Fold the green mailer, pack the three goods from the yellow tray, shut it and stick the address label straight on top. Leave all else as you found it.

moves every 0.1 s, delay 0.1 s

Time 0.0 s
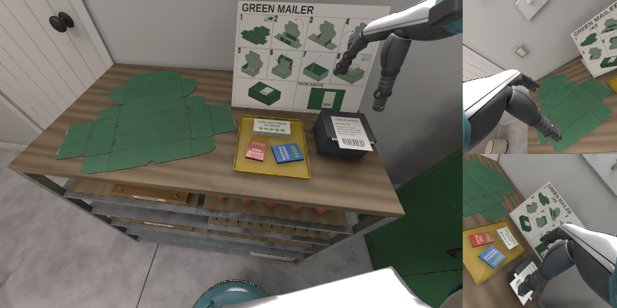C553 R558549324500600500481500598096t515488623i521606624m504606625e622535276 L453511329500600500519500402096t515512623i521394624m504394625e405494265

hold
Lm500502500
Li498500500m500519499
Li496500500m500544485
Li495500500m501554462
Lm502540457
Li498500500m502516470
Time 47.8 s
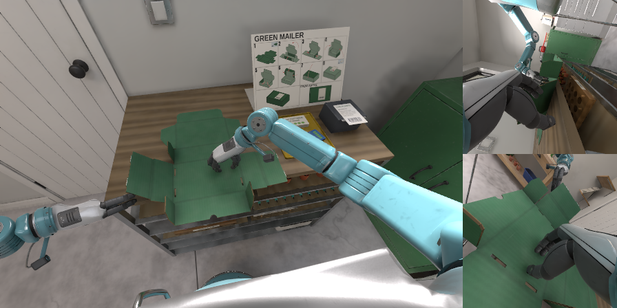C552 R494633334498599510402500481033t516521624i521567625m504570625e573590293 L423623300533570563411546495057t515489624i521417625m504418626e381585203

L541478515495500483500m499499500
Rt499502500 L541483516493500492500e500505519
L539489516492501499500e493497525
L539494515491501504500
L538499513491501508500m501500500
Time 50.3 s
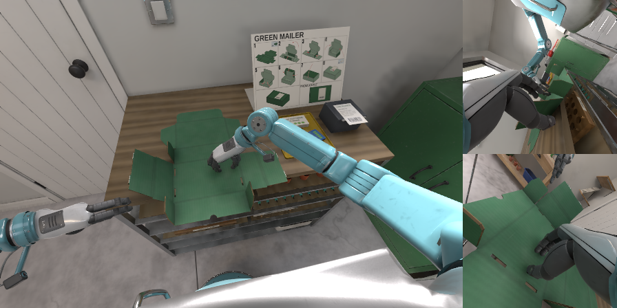C552 R494633334498599510402499481033t516521624i521567625m504570625e573590293 L427615289540577549415552487058t515489624i521417625m504417626e375573198

L534510497506499498500t500515500i500485500m500485500
L533510494506499498500i500490500
L532510492506499499500
L532511491506499499500
L532510491507499500500e516514489
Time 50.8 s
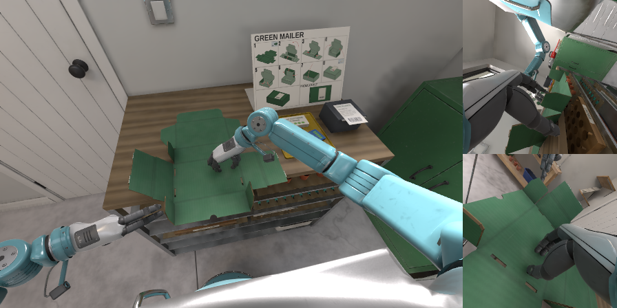C552 R494633334498599510402500481033t516521624i521567625m504570625e573590293 L445619286541570559417555492089t515505624i521401626m504401626e381582194

L533509491507499500500e516513489
L533508491507499500500e517513490
L533508493506499501500e520515492
L533511496505499501500e521517495
L532514499504499500500e523519498
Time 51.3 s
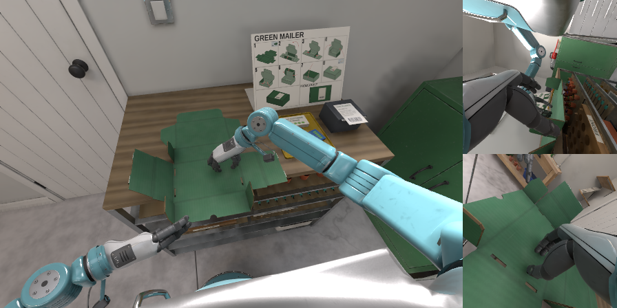C552 R494633334498599510402500481033t516521624i521567625m504570625e573590293 L462624281539562568417555497089t515505624i521401626m504401626e391589189

L530518502503500498500e525520501
L528520505502501497500
L526523506500501496500
L522523508499501496500
L511515515
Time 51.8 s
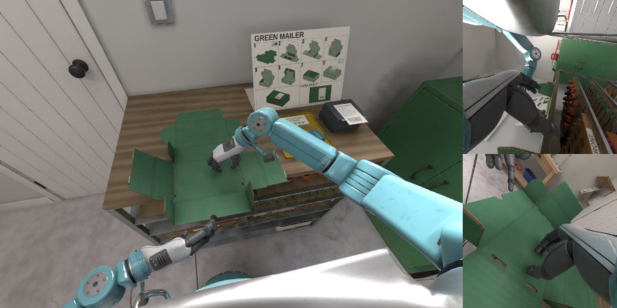C552 R494633334498599510402499481033t516521624i521567625m504570625e573590293 L477633282542557570420559499089t515505624i521401626m504401626e405600189

L500506522
L495502521
L497499515
L499491508497500501500
L500484504495500502500
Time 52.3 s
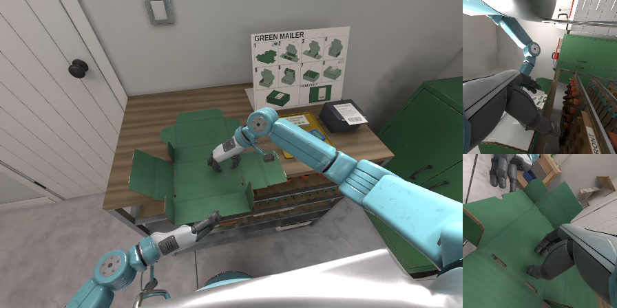C552 R494633334498599510402499481033t516521624i521567625m504570625e573590293 L478635290543558570420560499089t515505624i521401626m504401626e409604196

L501484504491500503500
L502487506488499503500
L502487508485498503500
L502486510481497503500t497498501
L500486514479496503500
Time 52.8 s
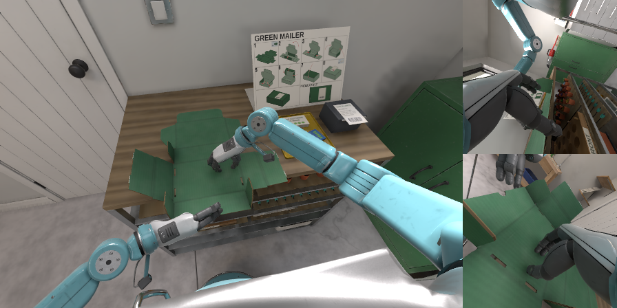C552 R494633334498599510402500481033t516521624i521567625m504570625e573590293 L479628292538573557417554487091t518507624i521401626m504401626e397600206

L499486516478495502500t495496501
L499487518479494502500t494494501
L499489520480490504500t494493501
L499492523481485507500t493493500
L498496526482480510500t493493500
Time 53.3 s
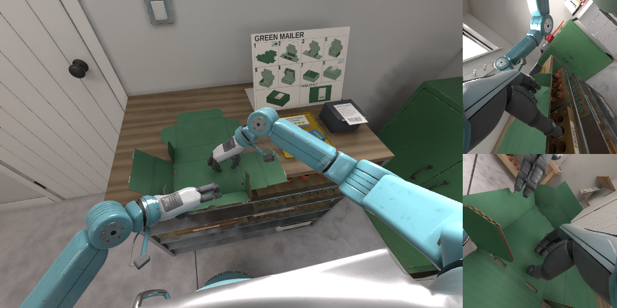C552 R494633334498599510402500481033t516521624i521567625m504570625e573590293 L479623298528591531419539457092t517508624i521401626m504401626e406606217

L496499528482476511500t494493500
L495501527482475510500
L494504526481475508500t495493501e523498542
L492506526479475507500t497493501e507489547
L490511522480476505500e502487541
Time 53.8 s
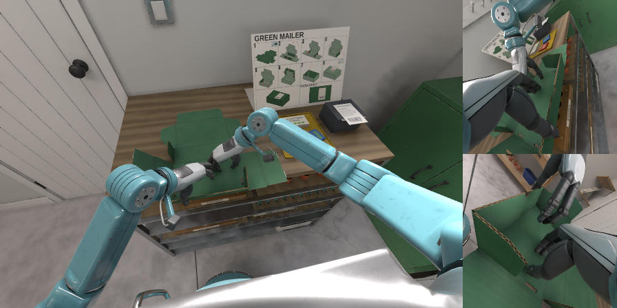C552 R494633334498599510402499482033t516521624i521567625m504570625e573590293 L475623310503600506442507419090t512506623i521401626m504401626e422610234

L491517514482478503500e500490527
L493521507487484502500t499494502e498495514
L496519504493492501500t500494502e497498503
L498517501
L499515499t501496501
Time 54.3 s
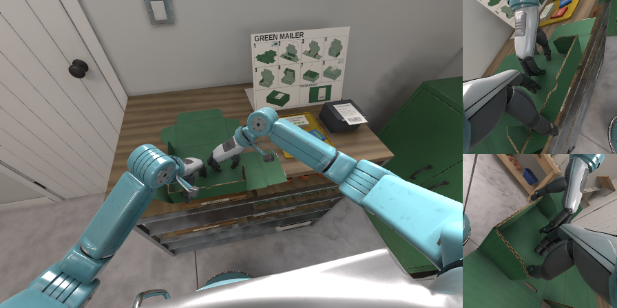C552 R494633334498599510402499482033t516521624i521567625m504570625e573590293 L472629314500599485468485406087t513503625i521401626m504401626e422606247

L498514497
L498515497t501498501
L498516496t501499500
Lt501500500
hold
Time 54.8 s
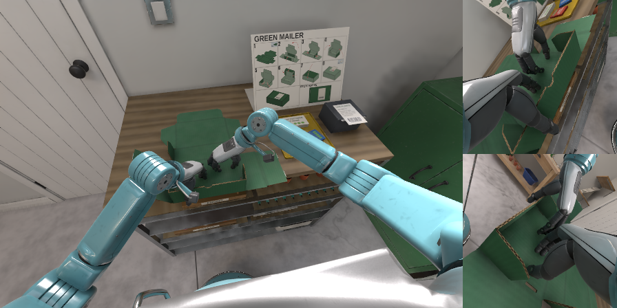C552 R494633334497599511402499482033t516521624i521567625m504570625e573590293 L471632314501599488468489406087t515503625i521401626m504400625e421606245

Lt500500499m500501501
Lt499500500
R502509500 Lt499500500
R502497500 L498514497495501500500
R502490503495503501500t500499501i501505501m500503501 Lm500501502
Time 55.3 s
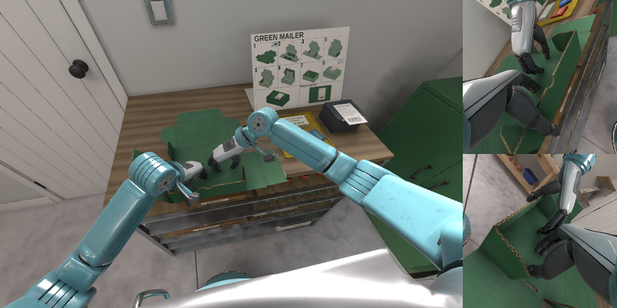C553 R494633334498599510402500481032t515522624i520568625m504570625e573590293 L472632314501599488468489406089t516506624i521401626m504401624e421606244

R501487509489510505500t500489501i501513501m500512501
R502491513484514507500t500479500i500522500m500520500
R502495514481516507500t500478499i500522499m500520499 Lm500500502
R502495513481516507500m500514499
R503495513481516508500
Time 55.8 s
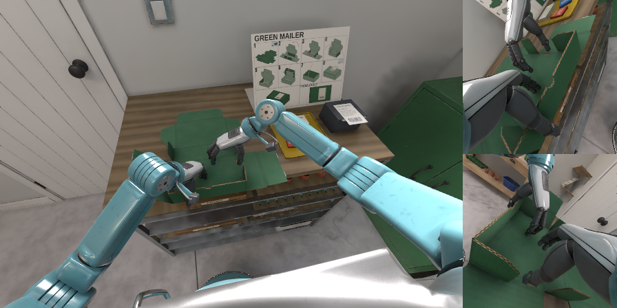C553 R495628337488598487401489504076t515501625i521593626m504592625e572589294 L472632313501599488468489406089t516506624i521401626m504402625e420606244

R503496513481516508500t500498500
R503497513481516507500
R503496513482516507500
R503496513482516507500 Lm500499502
R503497512482516507500
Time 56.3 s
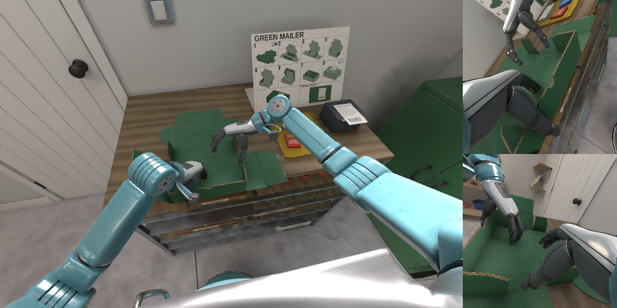C553 R496625343467586462409482537084t515497624i521596625m504596625e570589294 L472632313501599489468490406089t516505624i521401626m504402625e420607244

R503497512481516507500 Lt498498501
R503497512481516507500
R503497512481516507500 Lm501499502
R503498512482516507500
R503498511482516507500e505504495 Lt501497501i500502501m500501501
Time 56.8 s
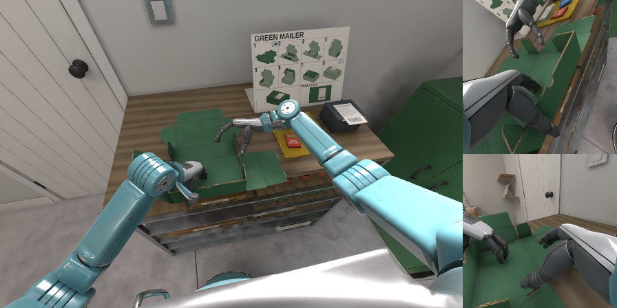C553 R497622348444565449426489567084t515497624i521596625m504596625e570590293 L472631314501599489468490406090t514506625i521401626m504401626e420606244

R503498510481516507500 Lt501493501i500504501m500502500
R504498510481516507500
R503497511482516508500 L498514497
R503497510482516508500
R503497509481516507500
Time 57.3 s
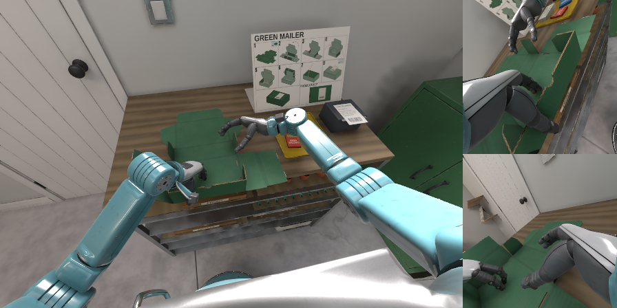C553 R498619353421538451449506586084t515497624i521596625m504596625e571593290 L472632313501599488467489406083t515501625i521405627m504402625e420606244

R503497509481516507500 L498514496
R502498509481516507500 Lt500500501i500499500
R502497509482516507500 Lt500501500m500501501
R502497509482516507500 Lt500501500i500498499
R502497509481516508500 Lt500495501i500501500m500503501
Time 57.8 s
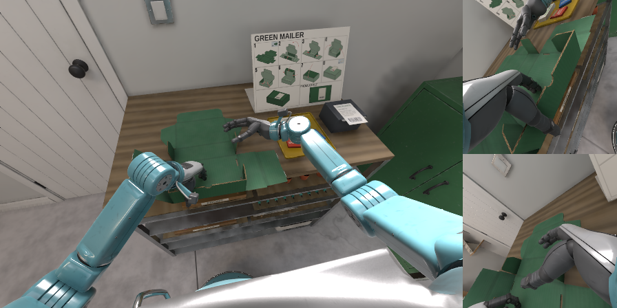C553 R499616358406512468473532591084t515497624i521596625m504596625e574597284 L472632313501599488467489406087t516505625i521404626m505401624e420606244

R501498507485513506500 Lt500495501
R500500504492507503500
hold
Lt499497501
Lt499498500i500499499m500502501
hold
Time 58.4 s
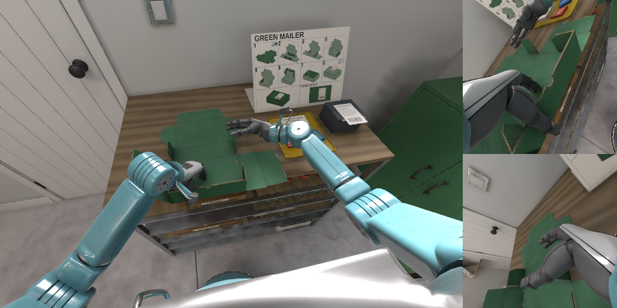C553 R499614360402501482484546588084t515497624i521596625m504596625e576599280 L472632313501599488467489406088t516505625i521405626m504401624e420606244

Lt500494501i500501500
R499501502 Lt499497501i500500501
R499501502 Lt499499500i500499500
Lt499500500i500498500m500501501
Lt500498500
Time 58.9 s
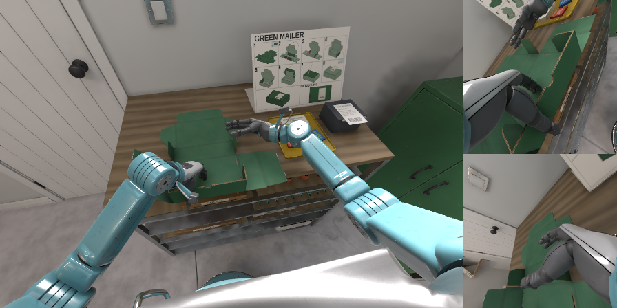C553 R499615361402501481484546588084t515497624i521596625m504596625e576599280 L472632313501599488467489406087t516504625i521404626m505401624e420606244

Lt500499501
R500504500 Lt499500500
R501515499 Li500499499
R502526497501499499500 Lt500494501i500502500m499502502
R502520493 Lt500493502m499502502
R502507490501500500500 Lt500495501
